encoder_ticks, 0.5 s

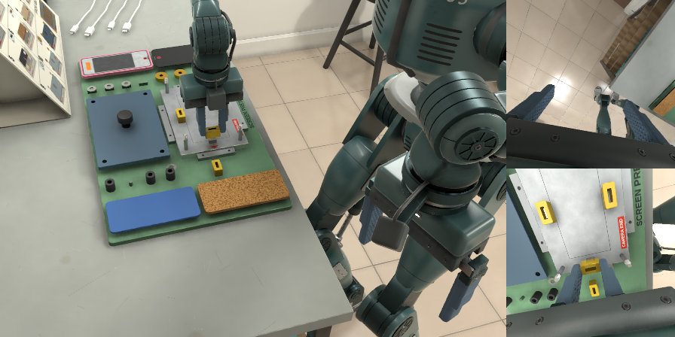R joints 90 56 -107 120 -99 76 -6, 377 -221 64, 0 0 -100, -95 32 0, 29. L joints 123 53 -108 83 -72 101 -152, 489 343 319, 0 0 -100, 0 -100 0, 110. Torso joints 381. Base. Camera 864 553 842, -44 -57 -70, -81 58 3
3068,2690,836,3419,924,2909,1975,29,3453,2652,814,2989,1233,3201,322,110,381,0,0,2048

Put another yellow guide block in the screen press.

3056,2686,831,3412,912,2899,1975,0,3453,2652,814,2989,1233,3201,322,110,381,0,0,2048
